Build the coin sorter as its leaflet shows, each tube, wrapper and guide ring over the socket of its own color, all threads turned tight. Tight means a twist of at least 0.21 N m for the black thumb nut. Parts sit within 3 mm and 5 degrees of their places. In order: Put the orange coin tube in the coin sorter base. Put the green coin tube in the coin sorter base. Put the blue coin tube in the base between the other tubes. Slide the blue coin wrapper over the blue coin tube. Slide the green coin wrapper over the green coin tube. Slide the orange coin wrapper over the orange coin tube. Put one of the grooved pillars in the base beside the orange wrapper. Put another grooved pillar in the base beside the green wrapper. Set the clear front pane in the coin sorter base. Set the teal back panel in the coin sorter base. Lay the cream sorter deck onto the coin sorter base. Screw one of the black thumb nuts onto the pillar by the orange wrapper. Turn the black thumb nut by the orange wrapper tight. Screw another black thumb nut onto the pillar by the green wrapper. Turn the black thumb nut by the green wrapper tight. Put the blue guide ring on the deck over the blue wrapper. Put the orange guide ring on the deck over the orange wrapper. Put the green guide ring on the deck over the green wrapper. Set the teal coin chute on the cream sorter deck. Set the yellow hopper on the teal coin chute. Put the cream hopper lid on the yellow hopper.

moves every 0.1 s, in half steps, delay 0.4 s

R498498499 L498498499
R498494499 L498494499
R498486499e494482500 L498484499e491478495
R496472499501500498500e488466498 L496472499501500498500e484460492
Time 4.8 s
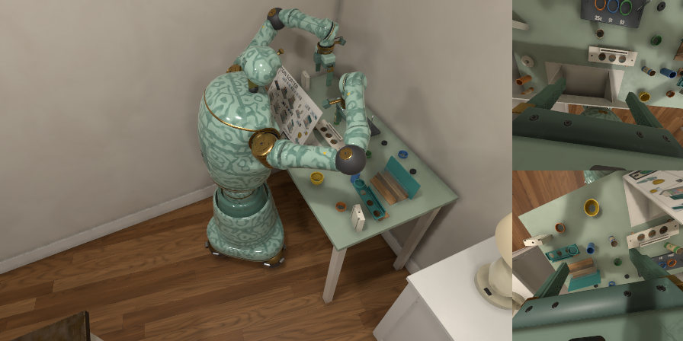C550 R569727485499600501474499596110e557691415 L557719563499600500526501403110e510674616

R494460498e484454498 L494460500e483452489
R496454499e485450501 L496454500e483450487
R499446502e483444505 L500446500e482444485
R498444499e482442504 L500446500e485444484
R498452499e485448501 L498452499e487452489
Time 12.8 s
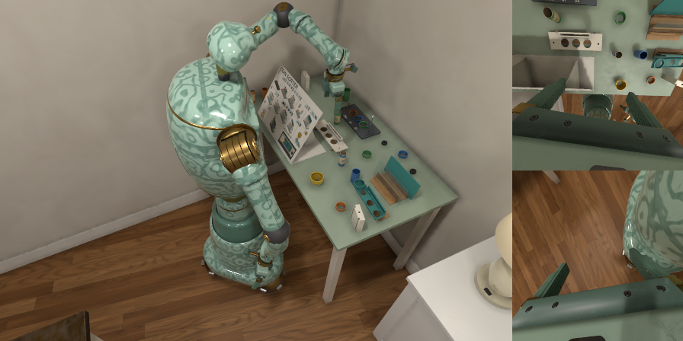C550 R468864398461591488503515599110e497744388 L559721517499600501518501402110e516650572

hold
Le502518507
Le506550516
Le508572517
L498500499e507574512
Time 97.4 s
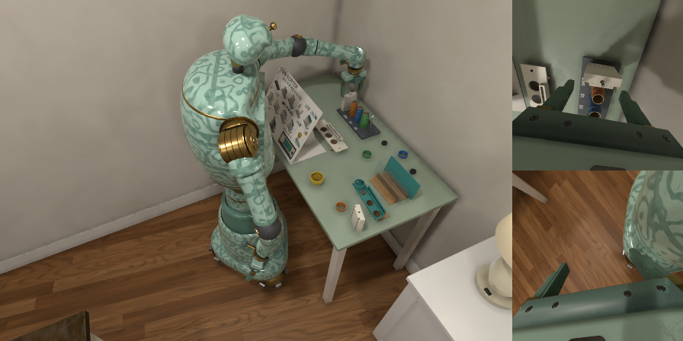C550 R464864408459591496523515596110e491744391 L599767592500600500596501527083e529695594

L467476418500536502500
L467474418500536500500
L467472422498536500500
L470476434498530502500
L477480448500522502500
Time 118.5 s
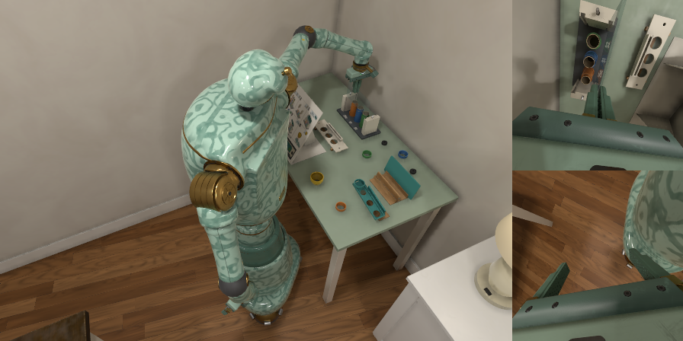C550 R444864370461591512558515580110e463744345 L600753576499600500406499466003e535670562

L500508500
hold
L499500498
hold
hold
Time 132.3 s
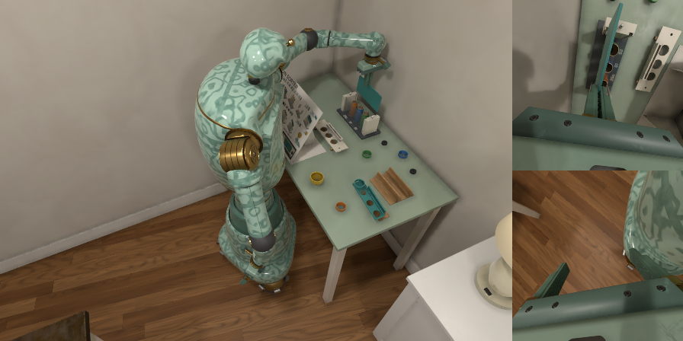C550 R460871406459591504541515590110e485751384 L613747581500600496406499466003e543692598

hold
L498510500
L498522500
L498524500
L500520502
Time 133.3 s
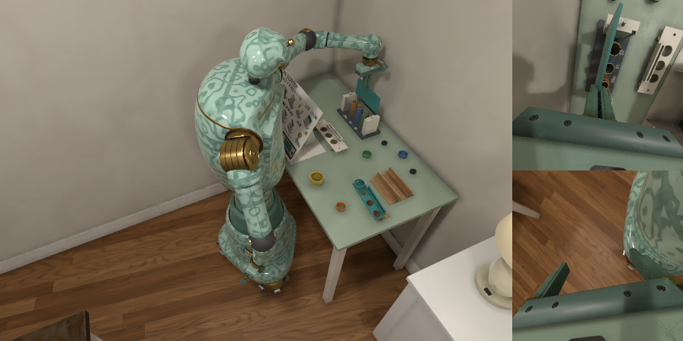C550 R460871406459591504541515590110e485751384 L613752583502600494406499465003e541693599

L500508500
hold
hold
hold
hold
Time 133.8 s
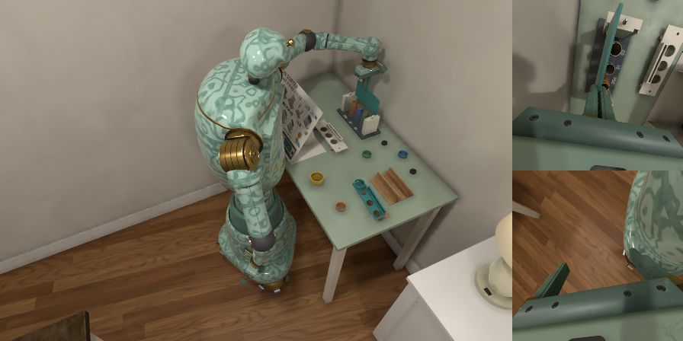C550 R460871406459591504541515590110e485751384 L613754582502600494406499465003e541693599

hold
hold
L498496500
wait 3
L500524500
L500550500
L498562500
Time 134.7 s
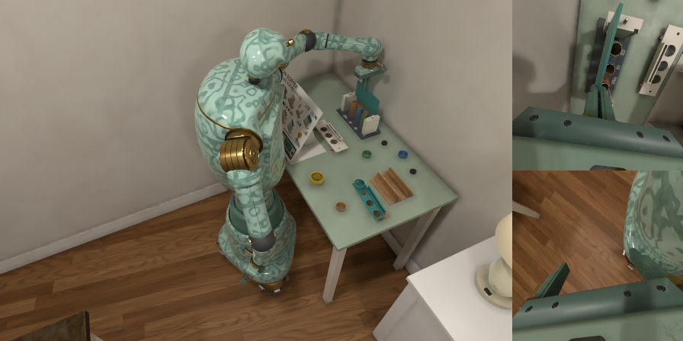C550 R460871406459591504541515590110e485751384 L613754583502600494406499465003e541694599

L498564500
L498560500502500500500
L498550500
L498534500
L498518500
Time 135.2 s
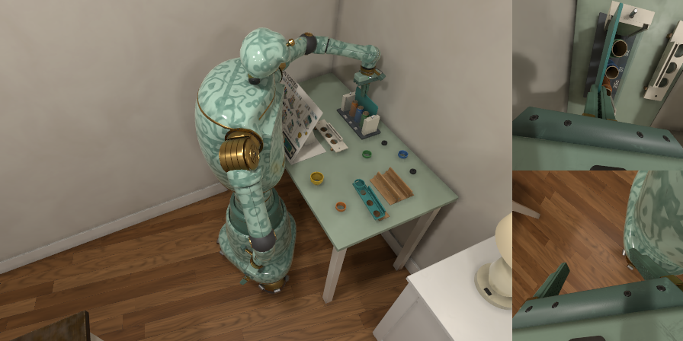C550 R460871406459591504541515590110e485751384 L613765583502600494406499465003e542697598

L498508500
hold
hold
hold
L498498500500500500510
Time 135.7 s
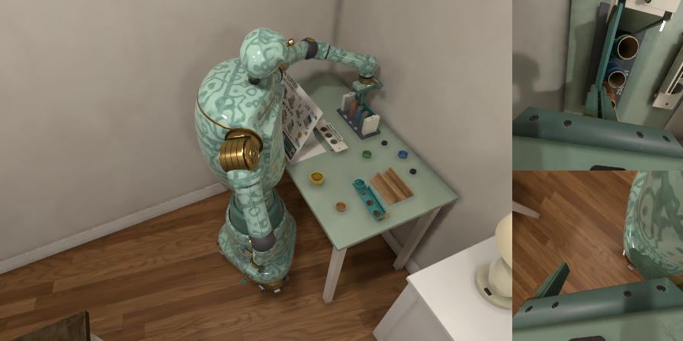C550 R460871406459591504541515590110e485751384 L613776582502600494406500465003e543702596

L498498500500500500509
hold
hold
hold
hold
L498472500
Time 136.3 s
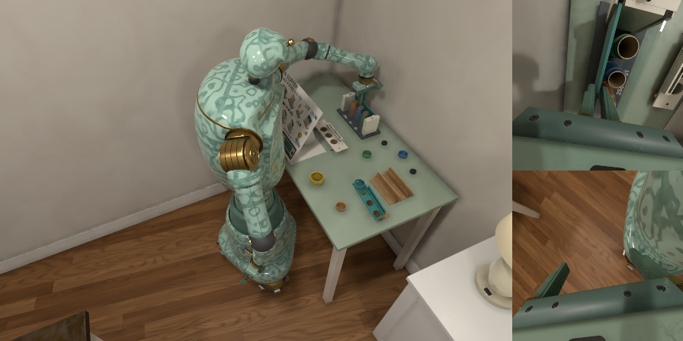C550 R460871406459591504541515590110e485751384 L613776583502600494406500465012e543702596

L494448501
L477446491
L456456475
L433468464
L418480456500500502524
L413498451500498502500
L415518451503498504500
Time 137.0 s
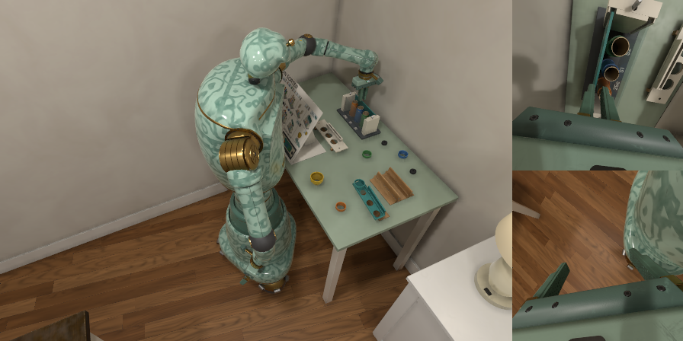C550 R460871406459591504541515590110e485751384 L611767582502600494406500465012e540698599

L419538452503498504500
L425552453503498504500
L432562456504498503500
L442568461504498503500
L460564471
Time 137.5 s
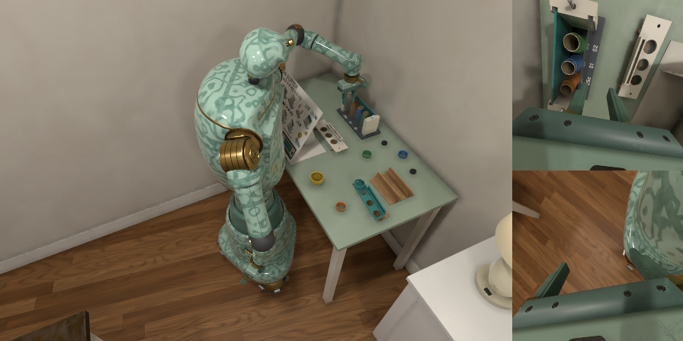C550 R460871406459591504541515590110e485751384 L590764570502600497406500465036e529690606

L476554483
L489530491
hold
hold
hold
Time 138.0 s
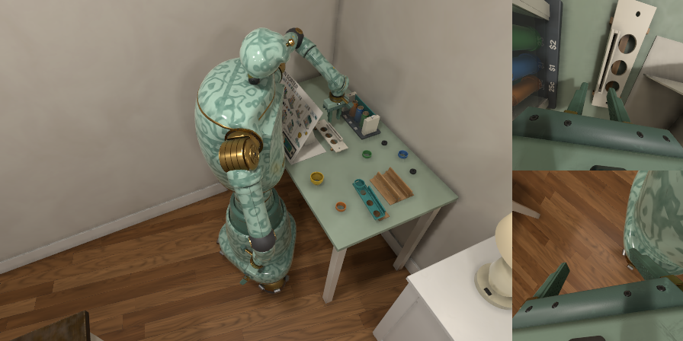C550 R460871406459591504541515590110e485751384 L573781560499600500407499463036e529694606

L500516500
L500532498
L500536498502500502500
L500532498
L500520500e509506495
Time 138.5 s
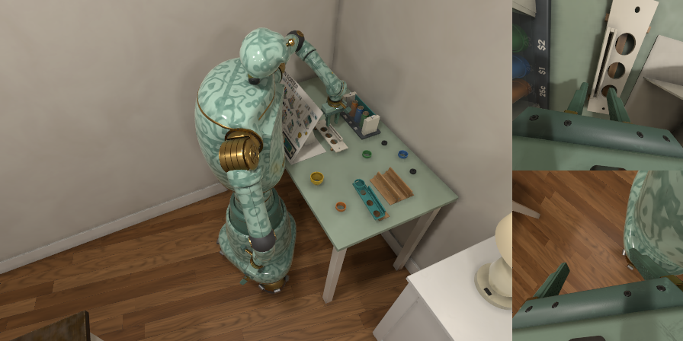C550 R460871406459591504541515590110e485751384 L572785559499600500407499463036e529696605

hold
L500498500
L498498498500502500491
hold
L500500500
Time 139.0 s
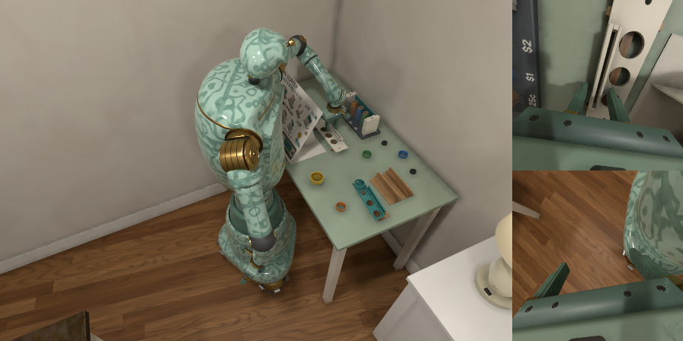C550 R460872406459591504541515590110e485751384 L572793558498600501407499463036e531701603

L500500500500500500482
hold
hold
hold
hold
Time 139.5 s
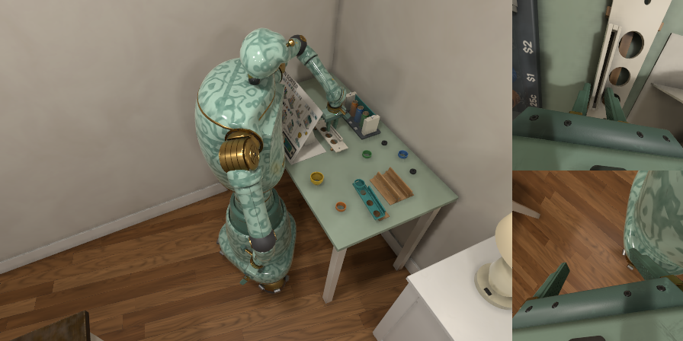C550 R460871406459591504541515590110e485751384 L572793558498600501407499463016e532701603

hold
L500488500
L500474502
L504456503
L513442508
L529430520
L543424533
L550424540500502500500
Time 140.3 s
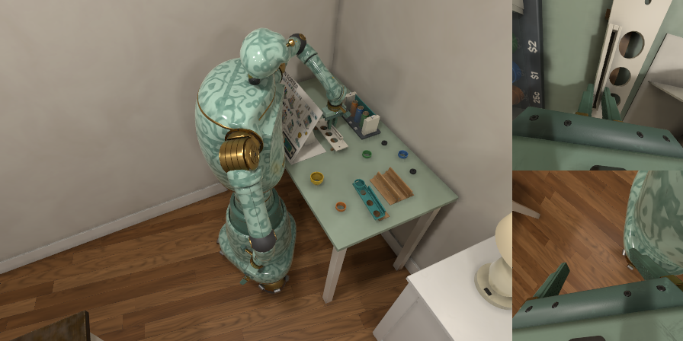C550 R460871406459591504541515590110e485751384 L572790558498600501407499464016e531699604

L552430546
L559440551
L563450550500502498500
L558468543
L549482534
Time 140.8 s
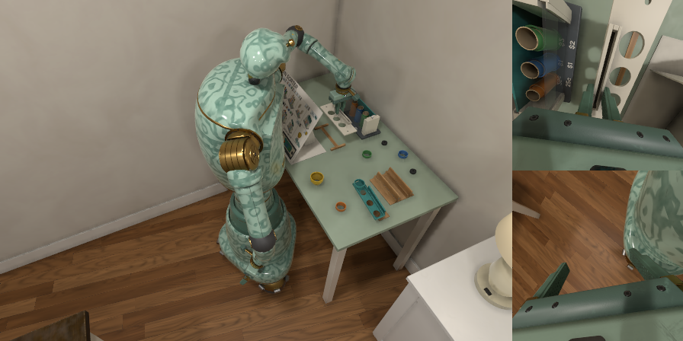C550 R460871406459591504541515590110e485751384 L582770566498600501406499465016e529691606

L527492519500500500500
hold
hold
L500500500
hold
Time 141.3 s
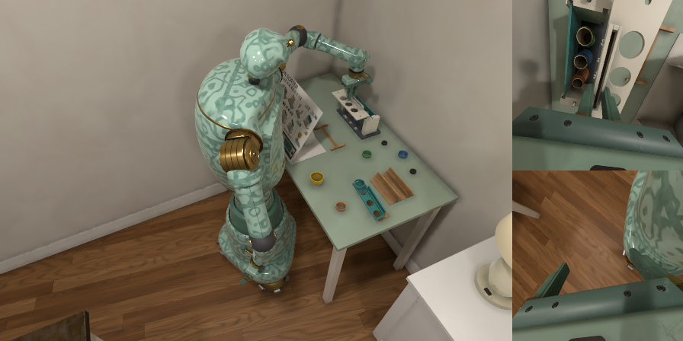C550 R460871406459591504541515590110e485751384 L597761577499600500406499466016e532691605

L502500502
L519500508
L542502515
L555506519
L557508521
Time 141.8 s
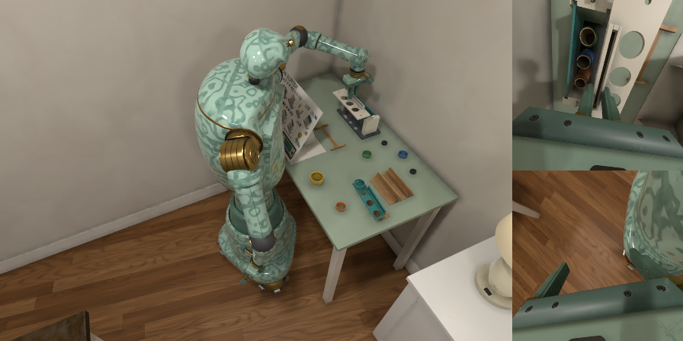C550 R460871406459591504541515590110e485751384 L597761578499600500406499466016e533691604

L549510520
L538512515
L523508509
hold
hold
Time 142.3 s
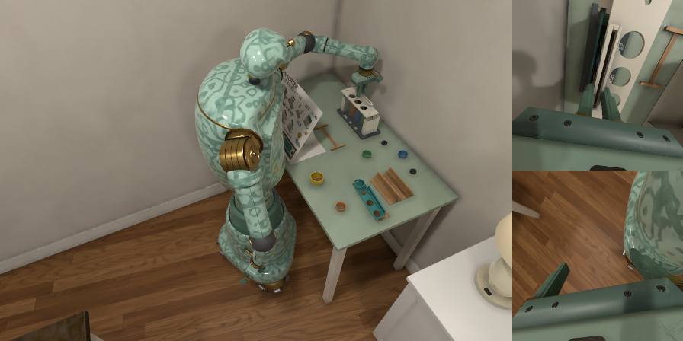C550 R460871406459591504541515590110e485751384 L610763582498600500406498466016e540696599

hold
L498502500
hold
L498504502
L500504502
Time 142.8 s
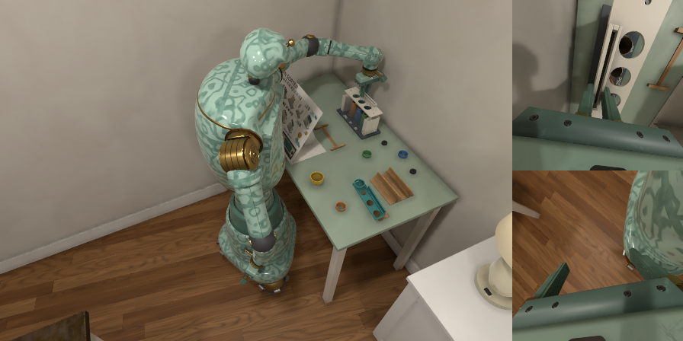C550 R460871406459591504541515590110e485751384 L614764584499600500406499466016e544698596

L500506500
L500508500
L498508500
L498508500
hold
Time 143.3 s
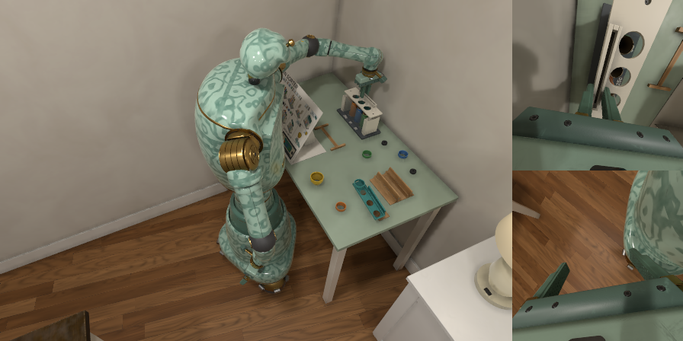C550 R460871406459591504541515590110e485751384 L614765584499600500406499465016e544699596

hold
hold
L500502500
L500504500
L498504500502500500500
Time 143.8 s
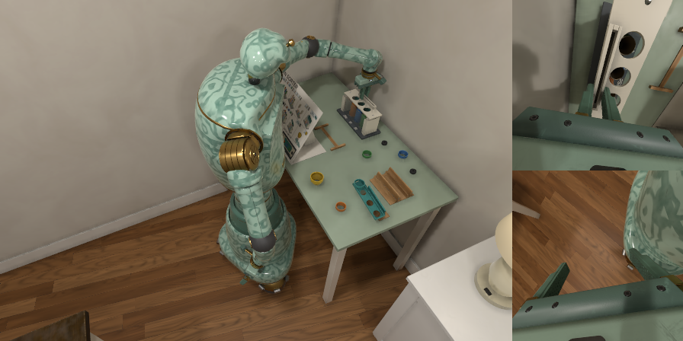C550 R460871406459591504541515590110e485751384 L614767584499600500406499466016e544699596

L498504500
hold
hold
hold
L498502500
L498502502
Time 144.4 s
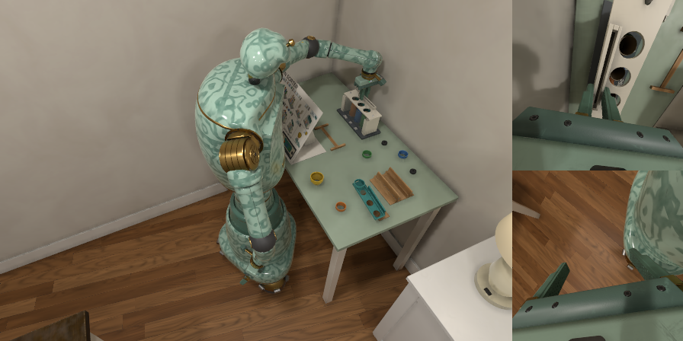C550 R460871406459591504541515590110e485751384 L614768584499600501406499465016e544700595

hold
L500502502
L502504502
L502506502
hold
L502508502
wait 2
L500502502
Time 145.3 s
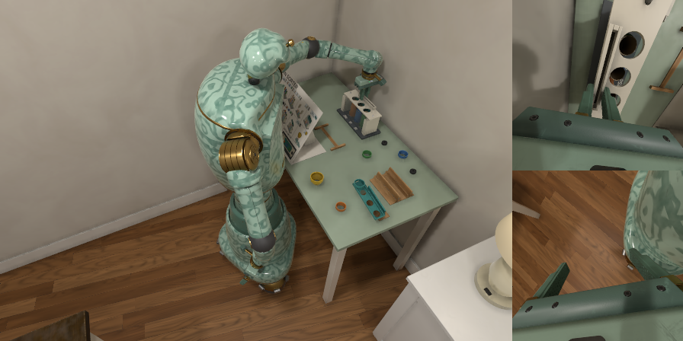C550 R460872406459591504541515590110e485751384 L614768584498600500406499465016e545700595

L500500502
hold
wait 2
L500500502500502500500
hold
L498500502
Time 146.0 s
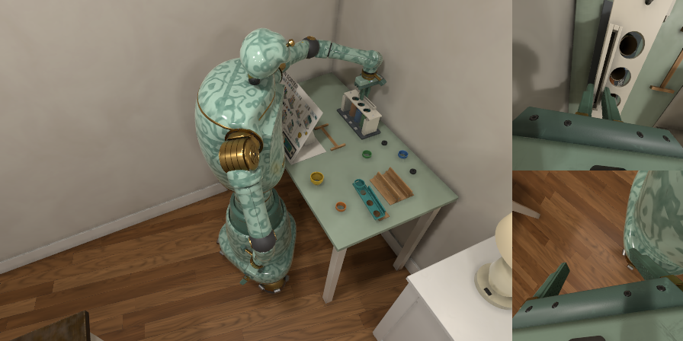C550 R460872406459591504541515590110e485751384 L614768584499600501406499465016e545700595

L496500503
hold
L496502501500500500500
hold
L498502498
hold
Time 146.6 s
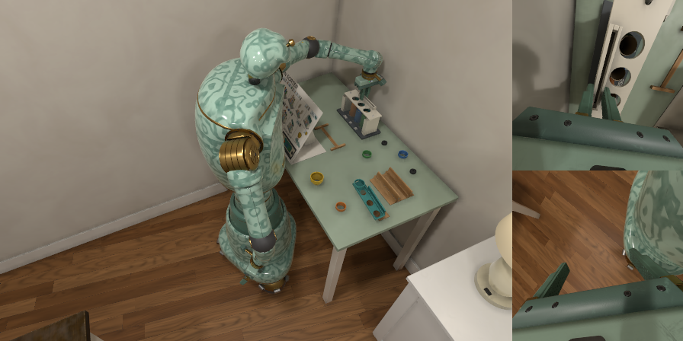C550 R460871406459591504541515590110e485751384 L614768584499600501406499466016e545700595

L500502500
hold
L502502500
hold
L502502502
hold
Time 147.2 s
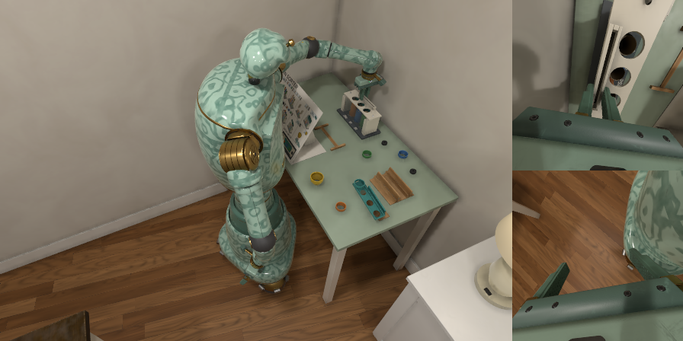C550 R460872406459591504541515590110e485751384 L614768584499600501406499466016e545700595

L500504502
L500506502
hold
hold
L500504502
L498500500
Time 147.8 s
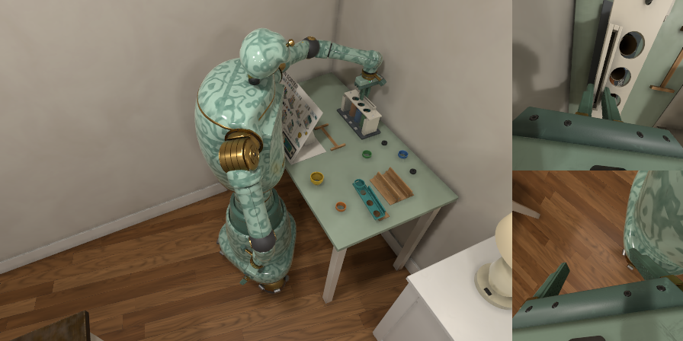C550 R460872406459591504541515590110e485751384 L614769584499600501406499466016e545700595

L500500502
hold
hold
L501500504
L499500504
L497500504
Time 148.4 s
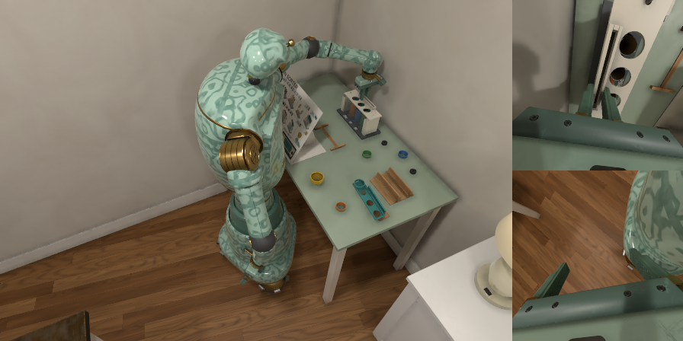C550 R460872406459591504541515590110e485751384 L614768584499600501406499466016e545700595

L496502503
L494502501
hold
L498502500
hold
L500502498500502500500
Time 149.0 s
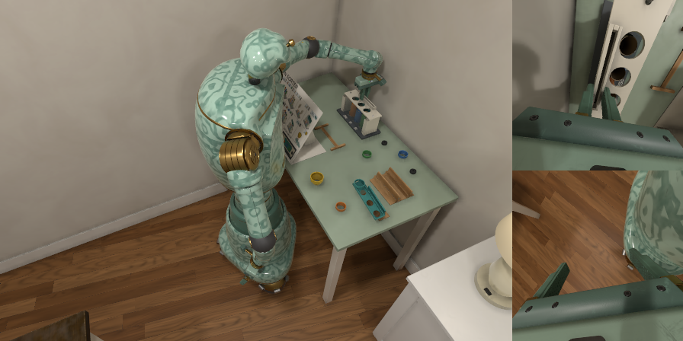C550 R460871406459591504541515590110e485751384 L614768584499600501406499466016e545700595

hold
L502502500500500500500
hold
L502502502
hold
L502502502
L500504502
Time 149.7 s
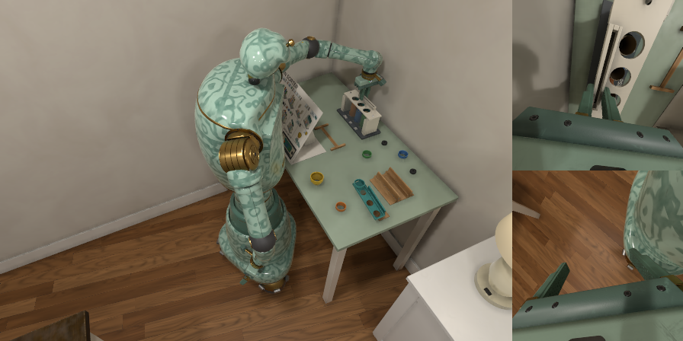C550 R460872406459591504541515590110e485751384 L614769584499600501406499466016e545700595

L500506502
hold
hold
L500502500
L498500500
L500500502
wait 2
L501500504500502500500
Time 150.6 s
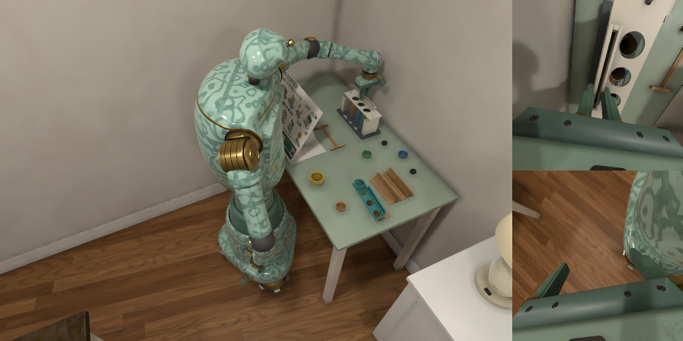C550 R460872406459591504541515590110e485751384 L614769584498600501406499466016e545700595

L499500504
L497500504502500498500
L494500503
L494502503500498500500
L494502501
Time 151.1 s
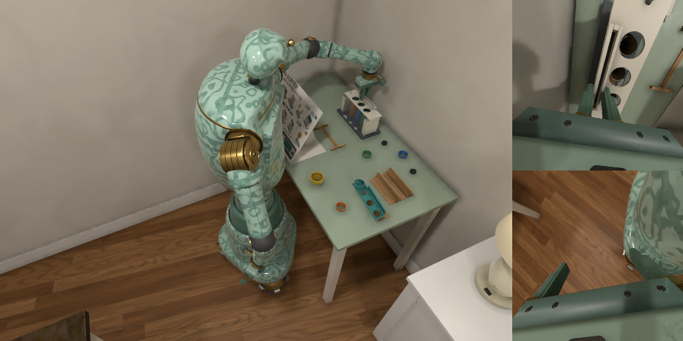C550 R460872406459591504541515590110e485751384 L614769584498600501406499466016e545700595

L496502499500502500500
L498502498
L500502498500502502500
L502502498
L502502498500500500500
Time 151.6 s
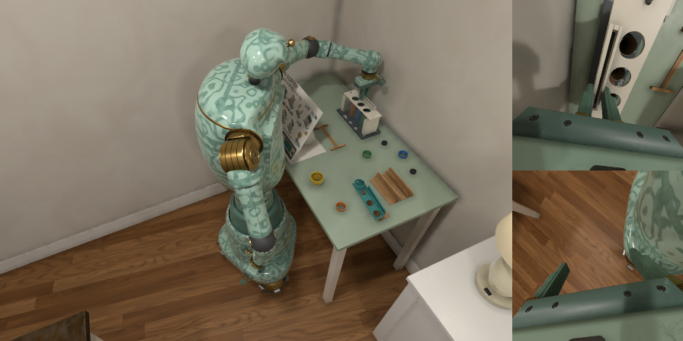C550 R460872406459591504541515590110e485751384 L614768584499600501406500465016e544700596

L502502500
L502502502
hold
L502502504
L500504502
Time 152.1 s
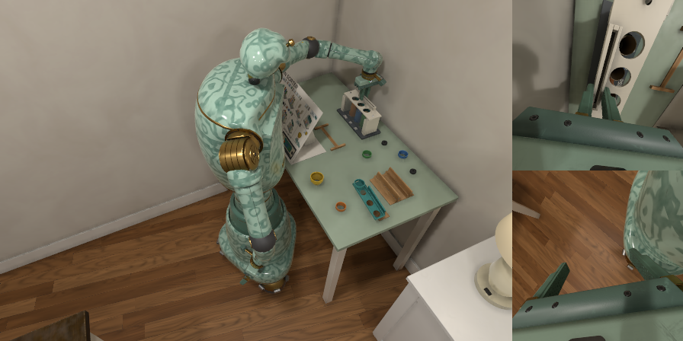C550 R460871406459591504541515590110e485751384 L614768584499600501406499466016e545700595

L500506502
hold
hold
L500502500
L500498500
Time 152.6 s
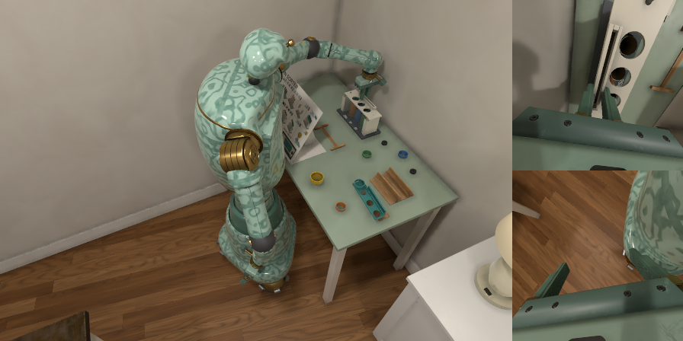C550 R460872406459591504541515590110e485751384 L614769584499600501406499466016e545700595

L498498498500500500500
hold
hold
L500500498
L500502498
L500502500
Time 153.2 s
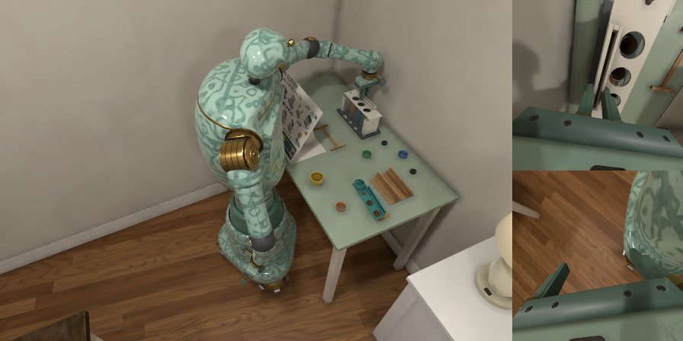C550 R460871406459591504541515590110e485751384 L614769584499600501406499466016e545700595

L500500500
hold
hold
hold
L502500500500500498500
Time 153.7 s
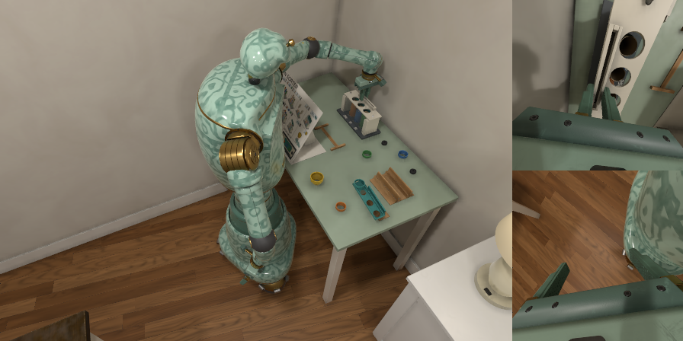C550 R460871406459591504541515590110e485751384 L614769584498600501406499466016e545700595

hold
L500500502
hold
hold
L500502500500500500512
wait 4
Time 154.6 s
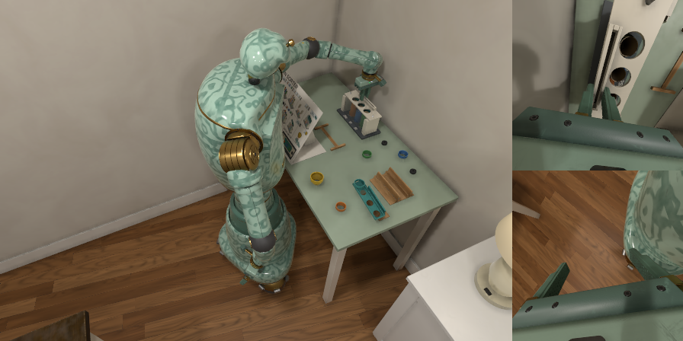C550 R460871406459591504541515590110e485751384 L614769584499600501406499466016e545701595

hold
L500478500
L499460496
L496454472
L497456444500496500500
L504464421500480500500
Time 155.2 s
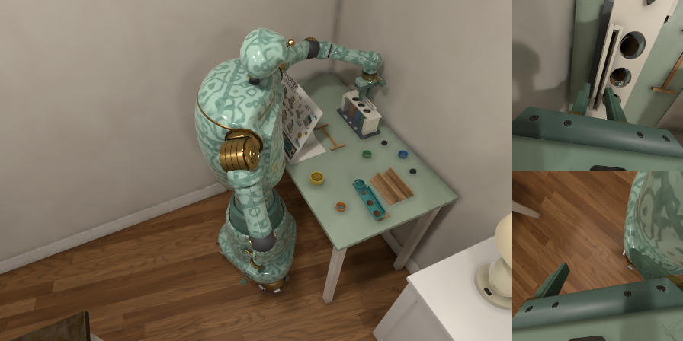C550 R460871406459591504541515590110e485751384 L614769584499600501406499466028e545701595

L514472405500462500500e535494473
L521482400500446500500
L527490400498434500519
L533502401498428500500
L538510404500428500500
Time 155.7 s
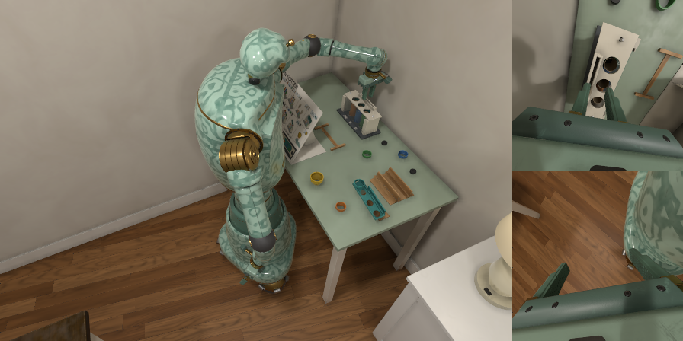C550 R460871406459591504541515590110e485751384 L615758570500600501410500456028e546698595

L540522408500428500500
L541536416500428498500
L538560435500430498500
L533580457500430498500
L520594483500434498500
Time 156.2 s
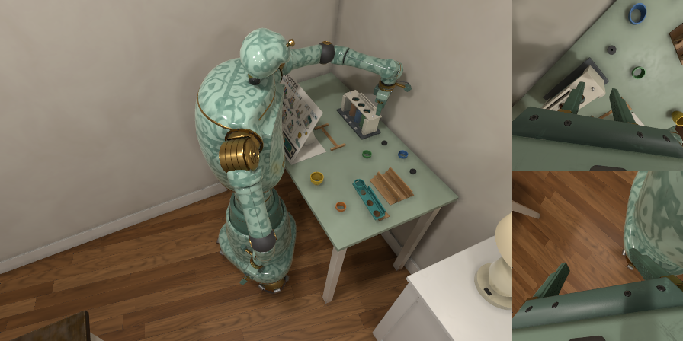C550 R460871406459591504541515590110e485751384 L624758543499600501454501411047e560699580

L508598503500444498500
L501586510498468498500
L499568508
L499540504500498498500
hold
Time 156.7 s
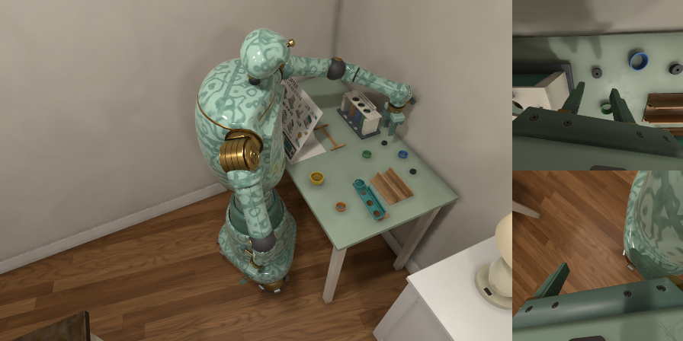C550 R460872406459591504541515590110e485751384 L632778531498600501517501401047e569706560

hold
hold
L500516502
L500530500
L500534498
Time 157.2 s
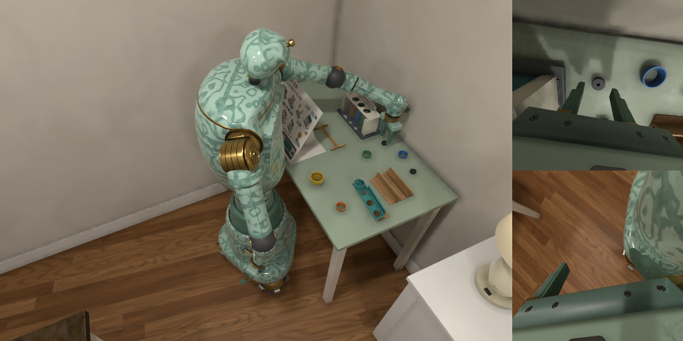C550 R460871406459591504541515590110e485751384 L632790532499600500526501404047e568713554

L500532500
L500518502
L500504500
hold
L500500500502500500491
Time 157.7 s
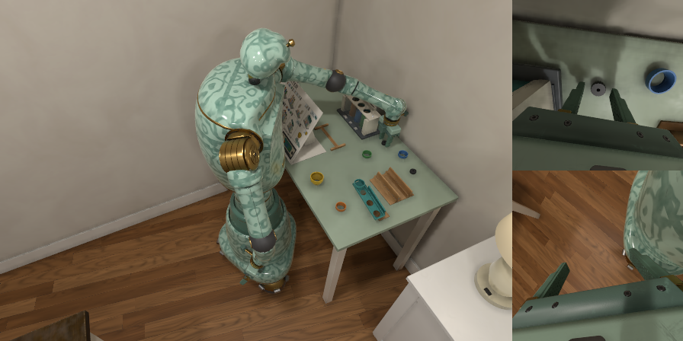C550 R460871406459591504541515590110e485751384 L632796532499600500526500404047e568715550

hold
L500498500
L500498500500500500480
hold
hold
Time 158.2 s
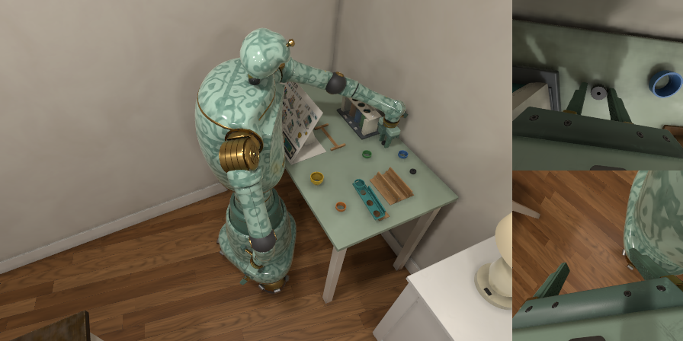C550 R460871406459591504541515590110e485751384 L632798532499600501526501404038e568716547

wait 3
L500494500
L500482500
L500458500
L498434502
L495410507498492500500e500458561
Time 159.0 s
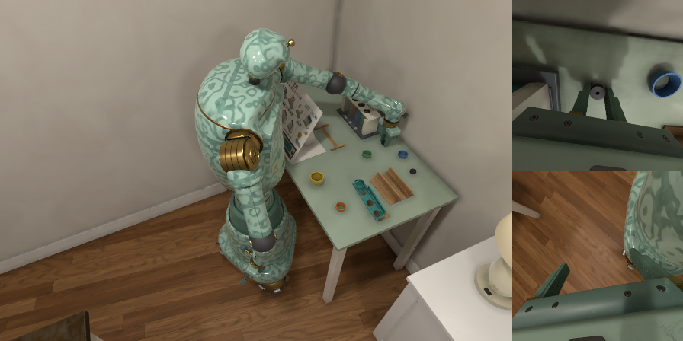C550 R460871406459591504541515590110e485751384 L633798532499600501526501404027e568716547

L494394513498482500500e500448563
L487394526498462502500e494446563
L481400539498444502500
L471414558500436502500
L462432578500436502500
